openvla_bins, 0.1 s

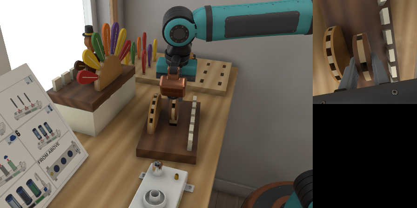R 57 -24 869, 0 78 62, 99 10 -13, 24. Base. Camera 554, 3 -86 -51

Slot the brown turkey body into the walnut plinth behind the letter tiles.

128 129 129 128 128 128 0 128 128 128
